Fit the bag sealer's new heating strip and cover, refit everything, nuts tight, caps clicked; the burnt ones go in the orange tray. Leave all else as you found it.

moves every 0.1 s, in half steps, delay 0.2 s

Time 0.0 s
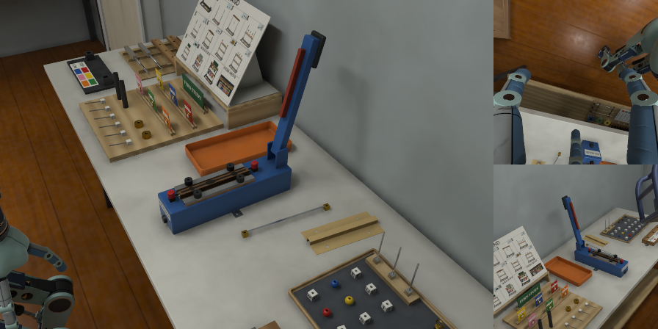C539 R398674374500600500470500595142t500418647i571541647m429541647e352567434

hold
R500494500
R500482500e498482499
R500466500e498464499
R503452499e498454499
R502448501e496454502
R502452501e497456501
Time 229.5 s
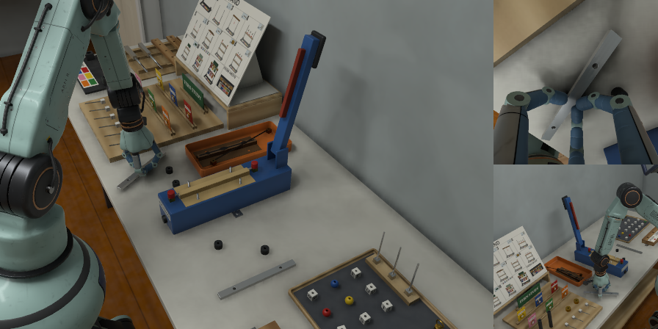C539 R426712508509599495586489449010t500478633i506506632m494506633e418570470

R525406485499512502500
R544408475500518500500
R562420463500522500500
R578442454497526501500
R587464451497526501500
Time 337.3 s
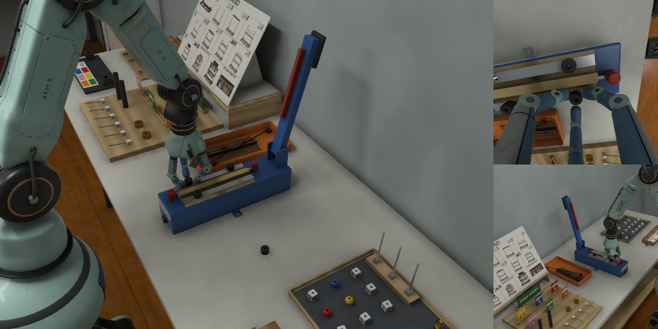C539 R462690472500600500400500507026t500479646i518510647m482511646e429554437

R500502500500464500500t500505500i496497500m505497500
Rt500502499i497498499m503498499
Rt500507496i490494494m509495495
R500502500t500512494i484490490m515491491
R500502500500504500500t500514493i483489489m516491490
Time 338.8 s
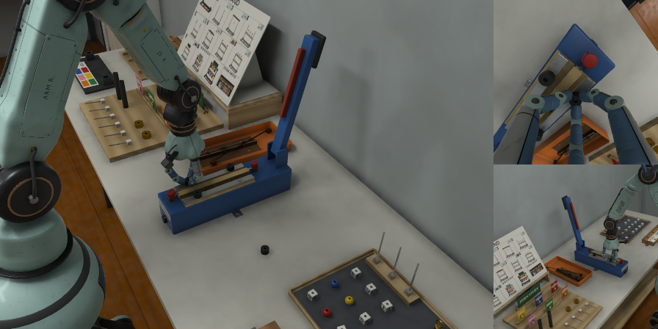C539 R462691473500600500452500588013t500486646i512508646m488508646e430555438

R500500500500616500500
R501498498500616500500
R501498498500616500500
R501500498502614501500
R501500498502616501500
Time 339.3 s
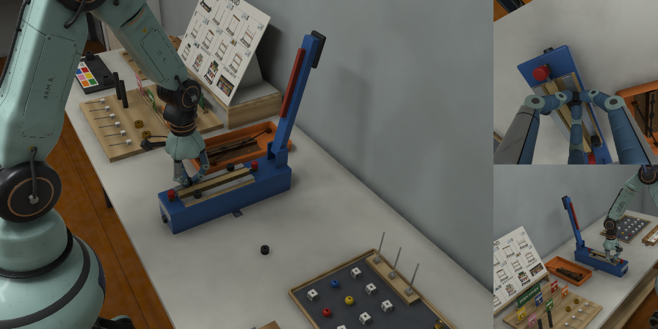C539 R462691473500600500555500584013t500486646i512508646m488508646e430555438

R501498498500616500500
R500500500500616500500
R500500500500616500500m519485486
R500498500500616500500
R500500500500616500500
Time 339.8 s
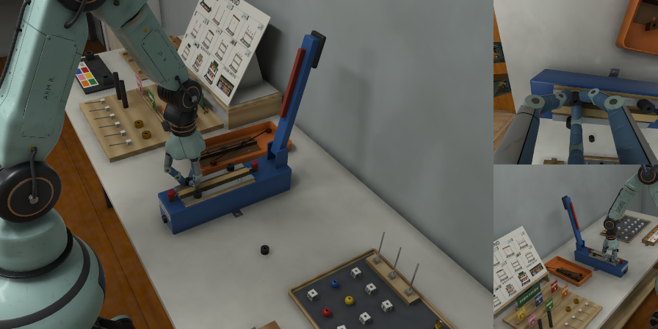C539 R463691473500600500600500491013t500485646i512507646m488508645e430555438

R498500499500616500500
R500500500500616500500
R500500500500614500500
R500498500500616500500
R500500500500616500500
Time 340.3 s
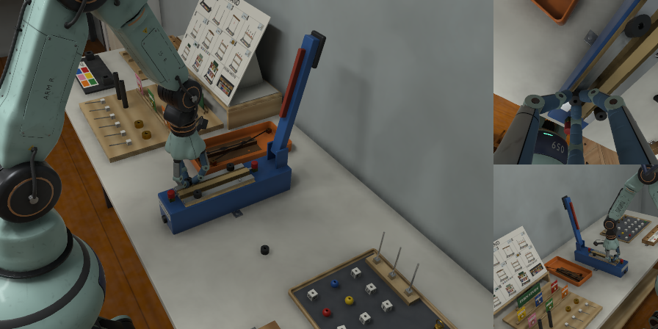C539 R462691472500600500540500408013t500485646i512507646m488508645e430555438

R500500500500612500500
R500498500500592500500t500515492i481489488m515486489
R500498500500566500500t500510495i487494493m509491494
R500500500500538500500t500503498i495498498m503496498
Rt500499500i500501500m499500500
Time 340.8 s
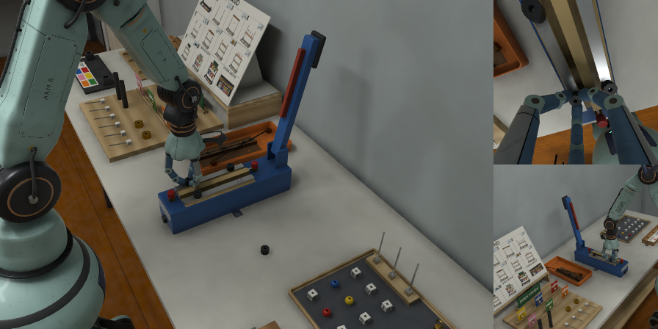C539 R462691472500600500454500411013t500485646i513505646m489509645e430555438

R502500501t500497500i502502500m497501500
Rt500497500i503503500m496501500
Ri503502500
hold
Ri504501501
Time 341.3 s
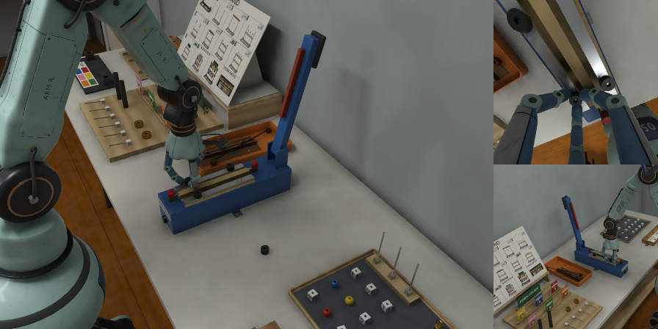C539 R462691473500600500449500414019t500481646i514507645m485511646e430555438

R501500498500496500500
R501496498500476500500
R500494500500452500500i505501502
R500496500500422500500i504502501
R500498500500398500500i501501500
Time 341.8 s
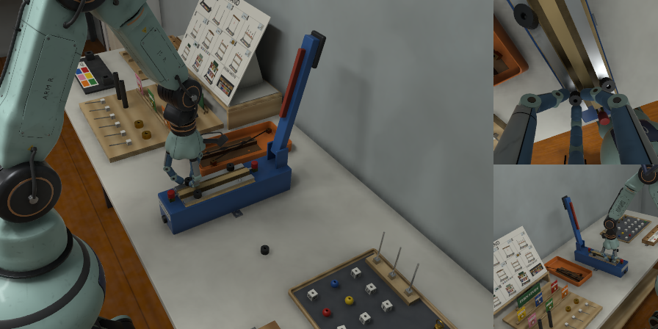C539 R463690472500600500465500406022t500481646i517508646m484511646e430555437

R500500500500388500500
R500500500500386500500
R500500500500386500500t500499500i499501500m499500500
R500500500500386500500i500501500m498500500
R500500500500384500500m498500501
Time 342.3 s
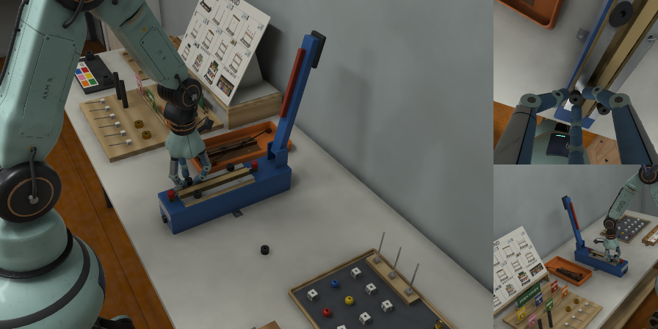C539 R462690472500600500560500420023t500481646i518509646m484511646e429554437

R500500500500384500500
R500500500500388500500
R500500500500386500500t500499500m499500500
R500500500500386500500
R500500500500386500500
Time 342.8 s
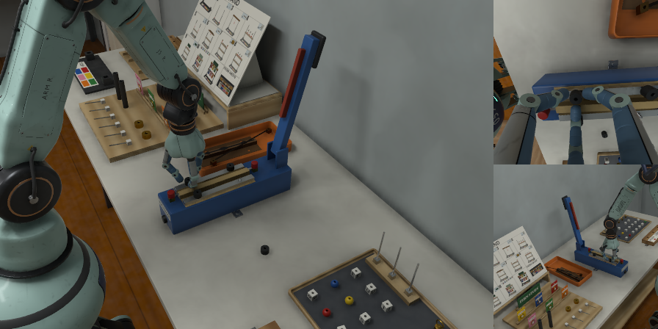C539 R462690472500600500599500514025t500480646i518510646m482510647e429554437

R500500500500388500500
R500500500500386500500
R500500500500386500500
R500500500500386500500
R500500500500386500500
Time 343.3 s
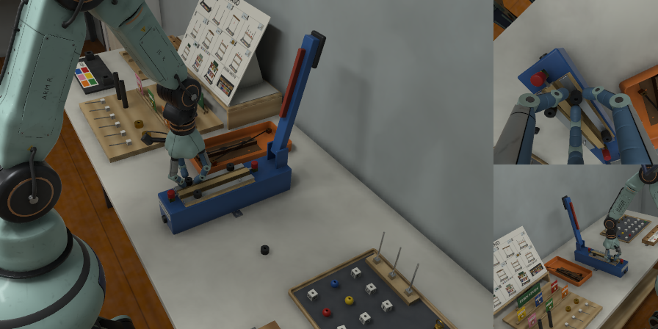C539 R462690472500600500545500589026t500479646i518510646m482510646e429554437

R500500500500388500500
R500500500498386499500
R500500500498386499500
R500500500500386500500
R500500500500386500500
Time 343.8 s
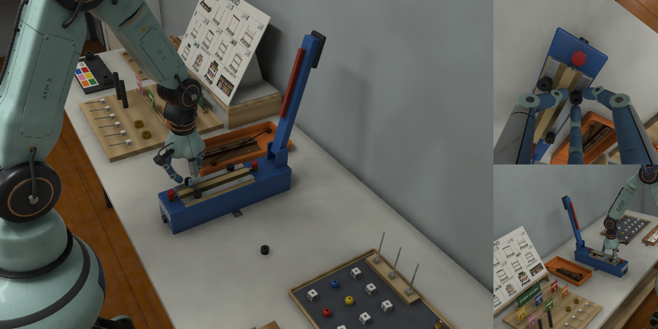C539 R462690472500600500436500577026t500479646i518510646m482510646e429554437

R500502500500386500500
R500504500500390500500t500504500i496499500m504498500
R500504500500410500500
R500504500500436500500i496498500m504498500
R500504500500464500500t500504500i497498500m504498500
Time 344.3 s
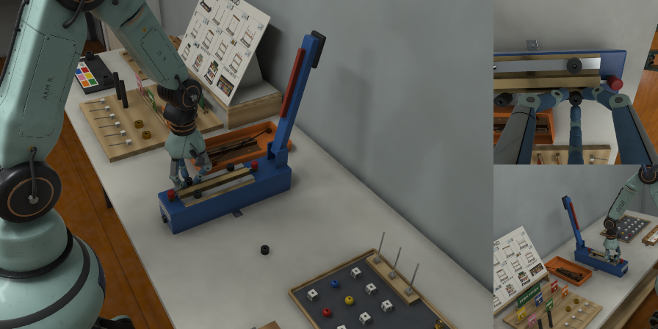C539 R462691472500600500401500488021t500482646i516509646m484509647e430555437

Rt500504500i497498500m501500500
R500500500i496498501
Rt500505497i492495496m509495495
R500500500500504500500t500510494i486491491m517490490
R500502500500524500500t500512493i484490489m518489489
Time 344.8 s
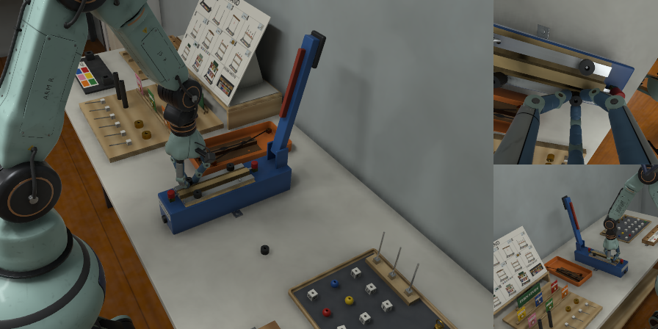C539 R462691472500600500404500472016t500485647i513508647m485508647e430555438

R500500500500548500500i485491490m517490490
R500500500500580500500
R500500500500606500500
R500498500500616500500t500513493i482490488m518489489
R500500500500620500500t500515492i480489487m520488487
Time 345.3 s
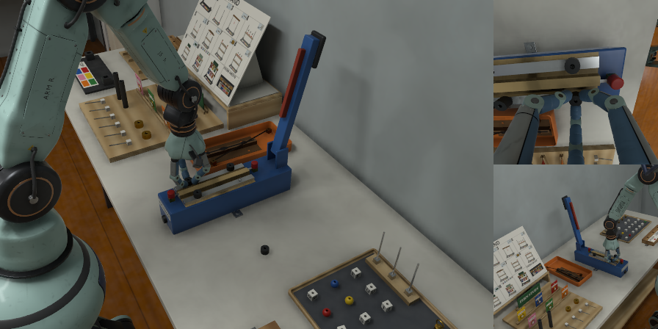C539 R462691473500600500404500528014t500485646i513507646m487508646e430555438

R501500498500620500500t500517491i478488485m522487485
R501498498500618500500
R500500500500618500500t500516491
R500500500500618500500
R500498500500618500500
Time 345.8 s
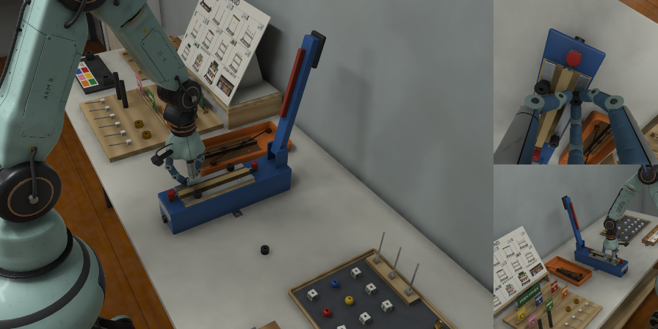C539 R462691473500600500483500598013t500486645i512507646m487508646e430555438

R500498500500620500500
R500498500502618501500
R500498500502618501500
R501498498500620500500
R500498500500616500500
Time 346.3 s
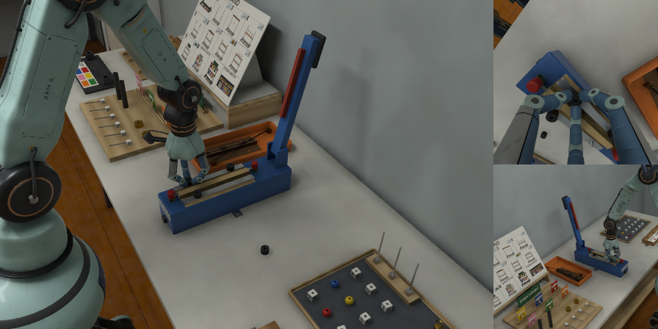C539 R462691473500600500580500560013t500486645i512507646m487508646e430555438

R500498500500600500500t500514493i480490487m516487489
R500498500500582500500t500511494i483493490m511487492
R500498500500572500500t500513493i480493488m512485491
R499500502500570500500t500516492i477493486m514484489
R502500501500570500500t500518490i474493484m516482487
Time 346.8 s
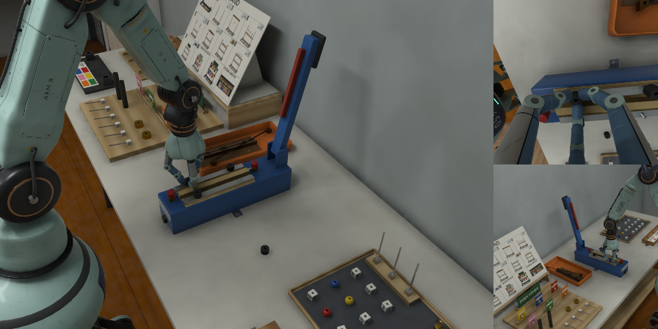C539 R462691472500600500597500477014t500485646i515504646m490510645e430555438

R500500500500568500500i474495485m515480487
R500500500500552500500i474497485m513479487
R500498500500534500500i473498485m513478487
R500498500500524500500
R500498500500524500500i472500485m512476487
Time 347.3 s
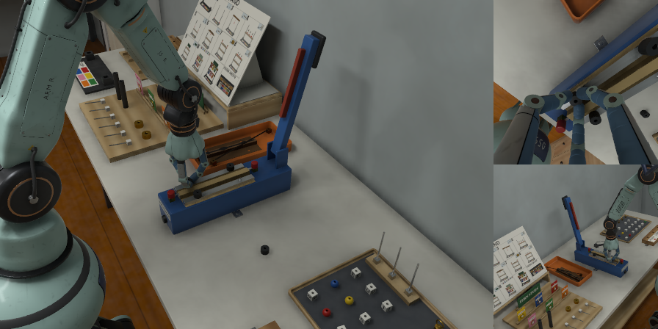C539 R462691473500600499573500432013t500486645i514502645m491511645e430555438

R501498498500524500500
R501498498501524498500t501516491i472501485m512475486
R498498499501524498500
R498498499500524500500
R498498499500524500500
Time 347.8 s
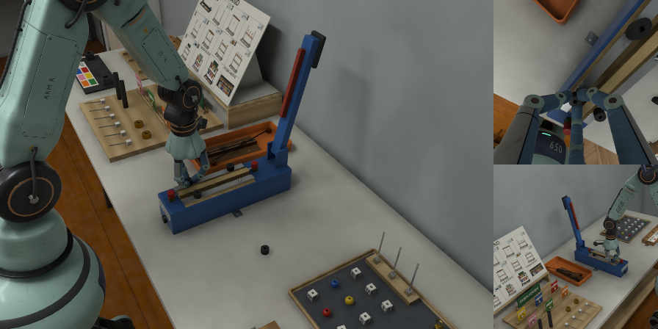C539 R463691473501600500557500418012t500486645i512504645m488509646e430555438

R498498499500524500500t501517491i474500485m515476485
R498498499500524500500
R498498499500526500500
R498498499500542500500
R498498499502558501500t501516491i474501485m514475485
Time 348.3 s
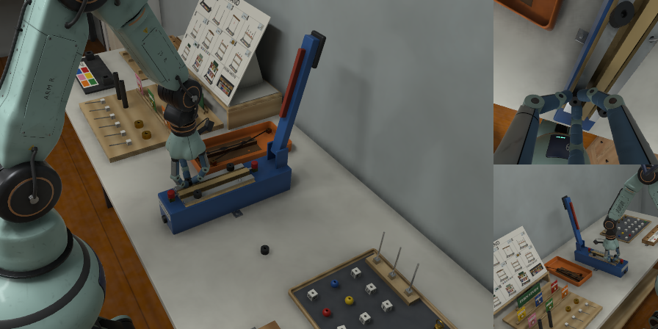C539 R463691473500600500537499407012t500486645i512504645m488509646e430555438

R498498499502550501500
R500500500500498500500
Rt501516491i473502486m514474485
hold
hold
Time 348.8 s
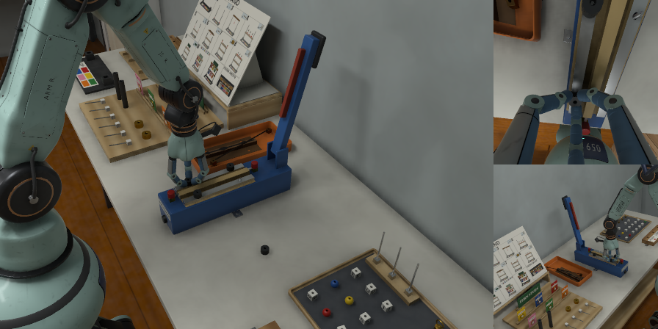C539 R463691473500600500519500402012t500486645i512505645m486508646e430555438

hold
Rt501515492i477498487m518481486
Rt500507497i489501495m508492495
Rt500499500i500501500m500501500
Rt500497500i502502500m498501500
Rt500496500i502502500m496500500
Rm497500500
Rt500499500
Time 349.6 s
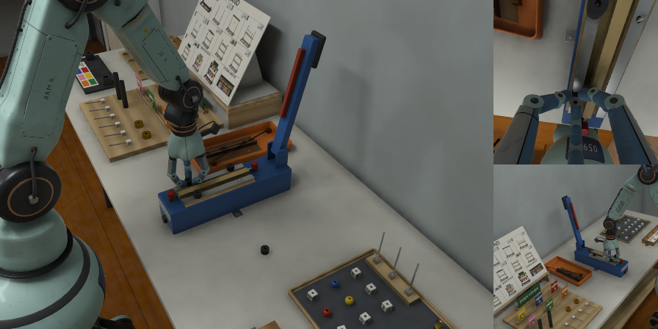C539 R463691473500600500518500402017t500483646i514506646m485509647e430555438

hold
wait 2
R500482500
R502466497500498500500t500499501i502502501m499501500
R524462480500496500500t500498501i503503501
R550472459500492500500t500497501i503503501m499502500
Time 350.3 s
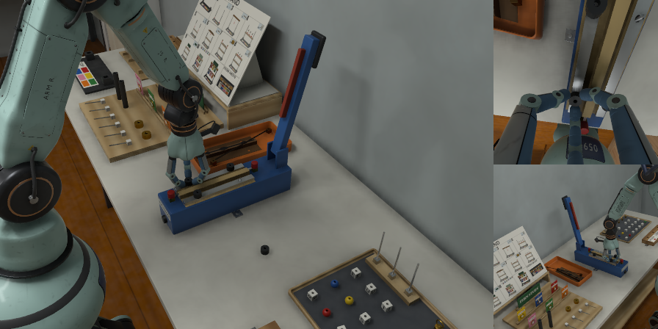C539 R463689473500600500518500402021t500482646i515507645m482509647e428553436

R572482445500488500500i503502500
R585490437500484500500t500498500i502502500
R589496430498482499500
R590500429498482499500t500499500
R589504430498480499500
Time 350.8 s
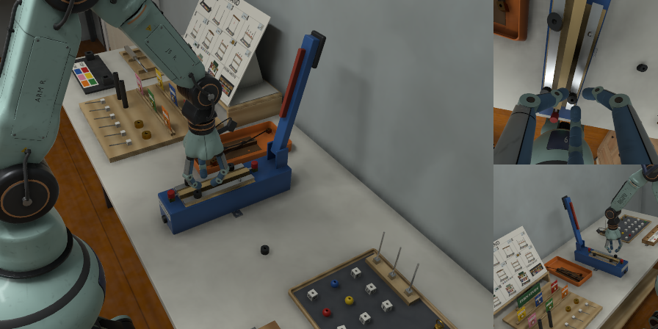C539 R479683459500600500529501404027t500479647i518510646m481511647e433553430

R586512431498480499500
R585528432499480497500
R579546438499482497500
R562566453498484499500
R542576468498488499500
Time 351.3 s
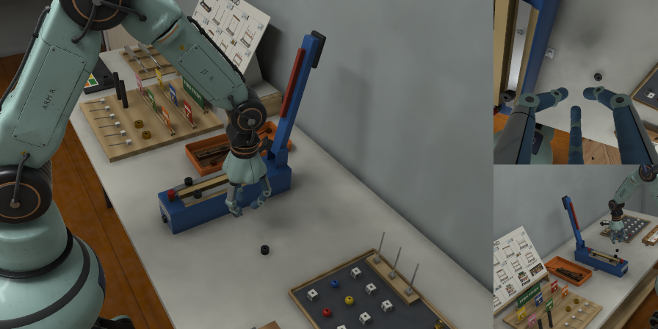C539 R502687440500600500545500411028t500478647i519511646m481511647e447561426

R522566486499492497500
R506546495
R501522498500498500500
R500508500500498500500
hold
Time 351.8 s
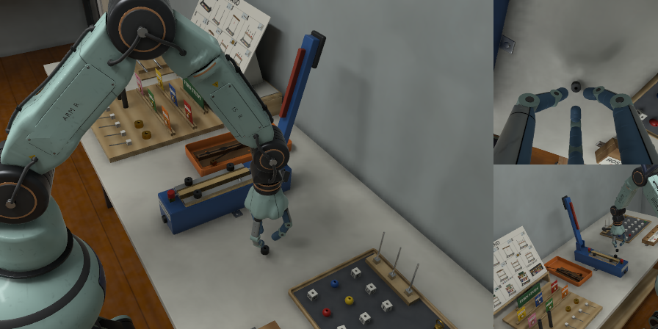C539 R510703434500600500552500415028t500478647i519511646m481511647e459570426

hold
hold
R500510500
R500520500
R502528501
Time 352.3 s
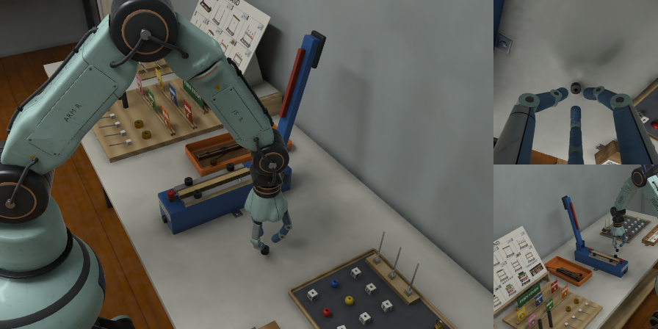C539 R510704434500600500553500415028t500478647i519511646m481511647e459571426

R502530501
R500526500
R499520502
R500512500
R500504500
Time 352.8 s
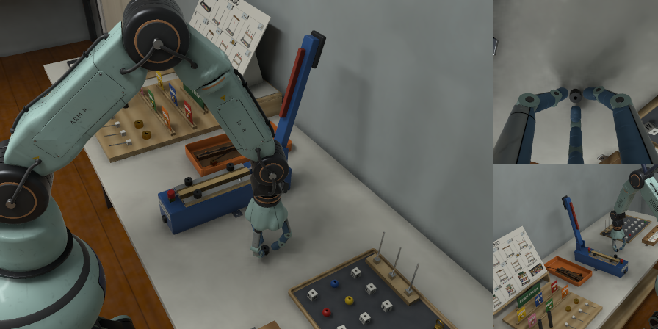C539 R510711434500600500553500415028t500478647i519511646m481511647e463575427

hold
Rt500505500i496498500m505497500
hold
Rt500505500
Rt500505500i496498500m505497500
Rt500504500i496498500
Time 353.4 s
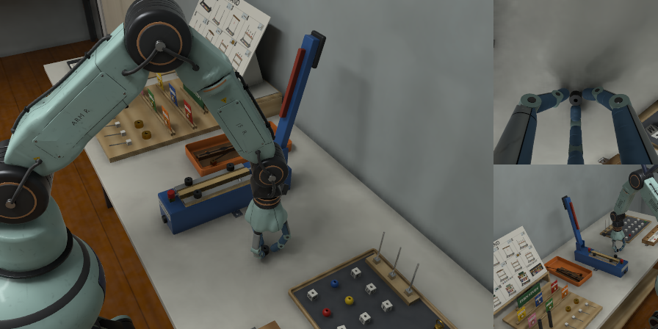C539 R510711434500600500553500415020t500482647i516510646m485509647e463575427

Rt500501500i496497500m501499500
Rt500503498i496497498m505497497
Rt500508496i491494495m511494494
Rt500510495i489494493m513493492
Rt500508497i491495495m510495495
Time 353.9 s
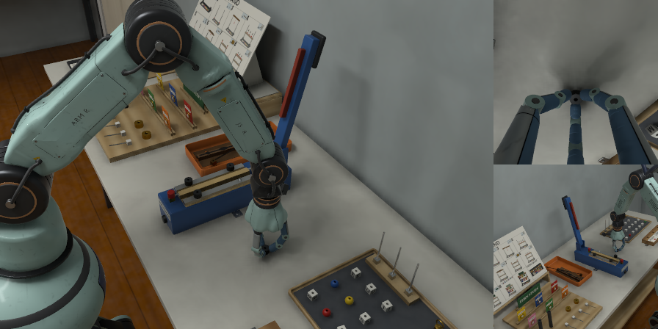C539 R510711434500600500553500415015t500484647i514508647m487507647e463575427

hold
Rt500507497
hold
R500496500
R500482500
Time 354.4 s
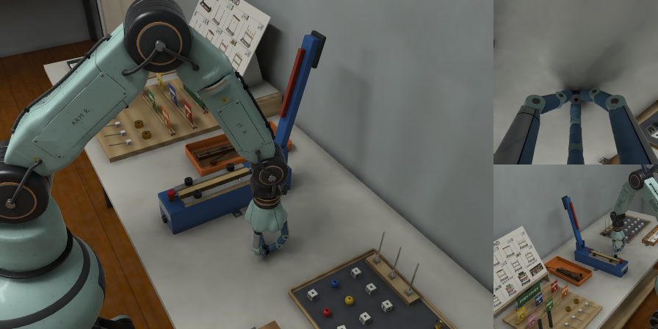C539 R510711434500600500553500415014t500485647i514508646m488507646e463575427

R500464500500492500500
R499450502500462500500
R498446503500428500500
R497444508500406500500
R495444511500394500500t500509496i489494494m511494494
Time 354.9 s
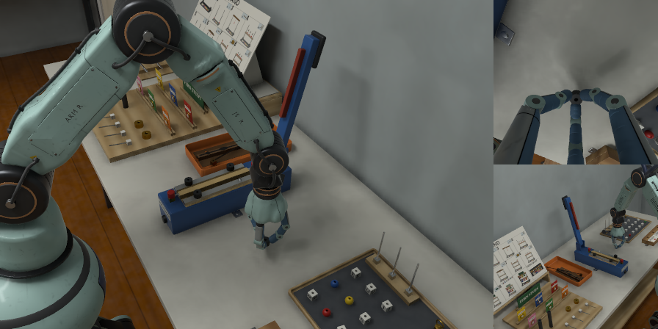C539 R510702435500600500574500433014t500485646i514508646m488507646e458569426

R494450515500390500500t500510495i487493493m512493493
R492456519500390500500i487493492m513493493
R491460523500390500500
R489464526498390499500
R488470531498388499500
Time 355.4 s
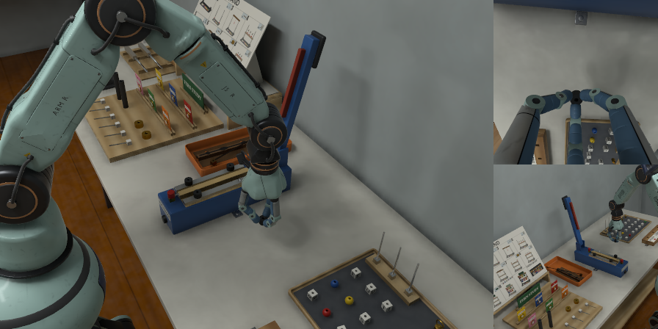C539 R508688439500600500596500527014t500486646i514508646m488507646e449562426

R487476533499390502500
R488482535499390502500
R487486537500390500500
R486490541500388500500
R484494540500390500500
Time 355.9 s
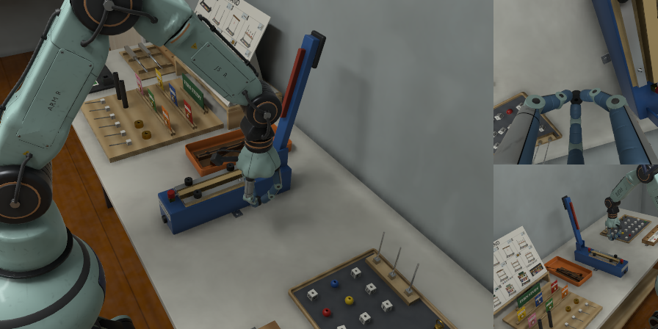C539 R505682448500600500526500597014t500486646i514508646m488507646e444560428

R484498540500390500500
R483500542502390501500
R485500543500390500500
R484500545500390500500
R483502546500390500500
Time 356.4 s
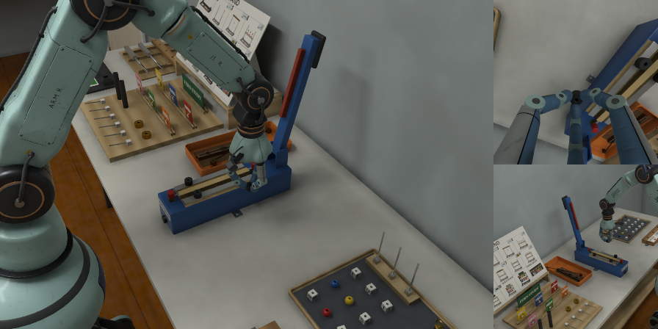C539 R501681460500600500430500572014t500486646i514508646m488507646e443560432

R482504548500390500500
R482508551500394500500
R480512550502402501500
R486518539503426499500
R492522522501454498500
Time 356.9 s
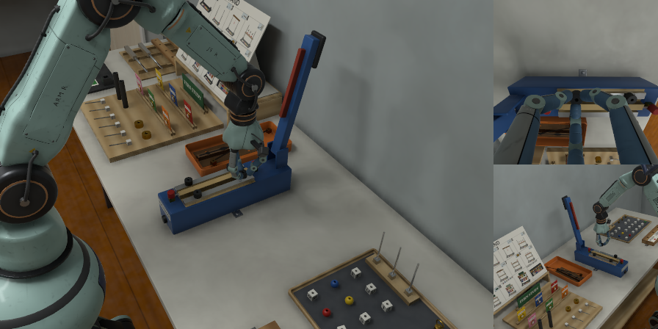C539 R496683473500600500402500481014t500486646i514508646m488507646e442561438

R497524508500478500500
R499522502
R500522500
R500522500
hold
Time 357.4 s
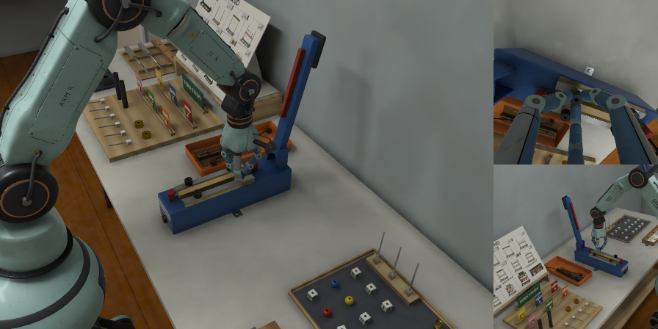C539 R495689476500600500408500461014t500486646i514508646m488507646e445564441

R498504499
hold
R498504499500500500500
R498504499500504500500t500512494i485491491m515493491
R499504497500524500500t500517490i479487486m522489486
R501502498500548500500t500518490i478487485m522489485
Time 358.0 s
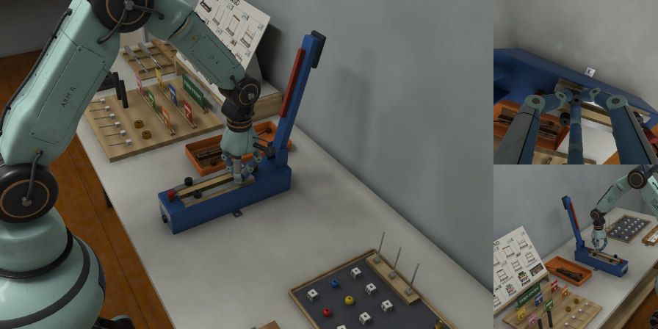C539 R495690476500600500408501461013t500486646i514508645m488507646e445565441

R499502497499578502500
R499502497499600502500
R499502497500612500500
R498502499500614500500
R497502498501614503500
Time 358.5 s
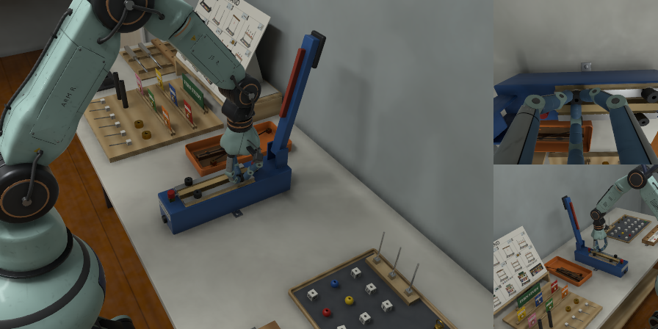C539 R495690476501600500403501524013t500486646i514508645m489507646e445565441

R497502498501614503500
R497502498499616502500
R496502499500614500500
R497502501500614500500
R497502501502614501500
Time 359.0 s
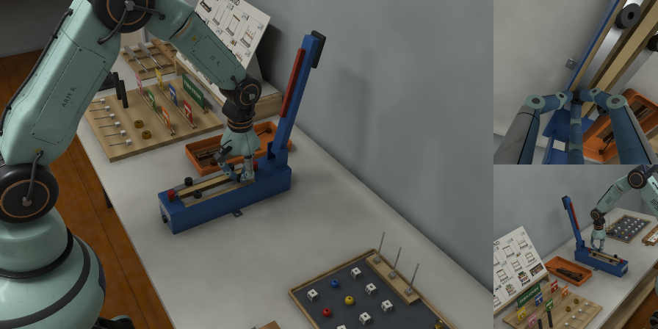C539 R496690476500600500472500596013t500486646i514508645m488507646e445565441

R497502501501614503500
R497502501501616503500
R498502503500616500500
R498502503500614500500
R498502503500614500500
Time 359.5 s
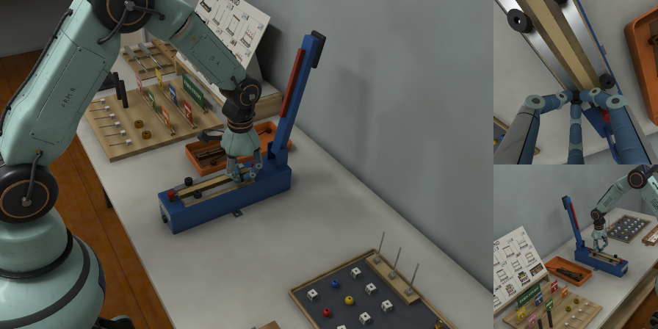C539 R495691475500600500570500572013t500486646i514508645m488507646e445565441

R501502503502614501500
R501502503502614501500
R501502503500614500500
R501502503500614500500
R501502503500616500500
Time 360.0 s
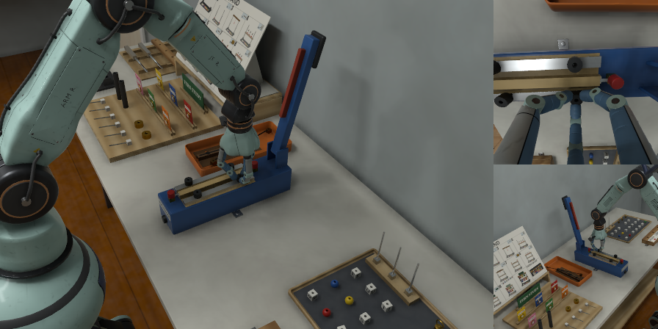C539 R495691475500600500597500475013t500486646i513508645m488507646e445565441

R502502501500614500500
R502502501500614500500
R502502501500614500500
R502502501500614500500
R503502499500614500500
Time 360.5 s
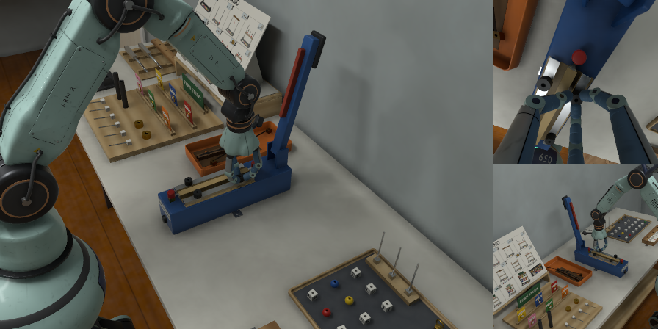C539 R495691476500600500537500407013t500486646i514508645m488507646e445565441

R503502499500610500500
R501502498500590500500
R501502498500566500500t501513493i482491490m517491490
R501502498500536500500t500505498i494497497m506497497
R501502498500514500500t500499500i501500500m499500500
